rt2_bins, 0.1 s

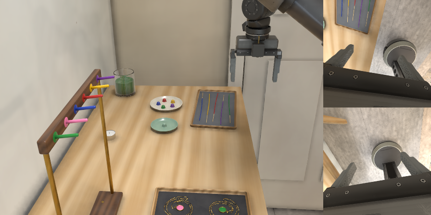R 450 81 257, 0 0 -100, 0 -100 0, 110. L 400 493 180, 0 0 -100, 0 -100 0, 110. Camera -597 638 579, 89 12 -45, 11 -99 -4

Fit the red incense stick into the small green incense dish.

0 128 128 126 128 128 128 0 128 129 126 128 128 128 0
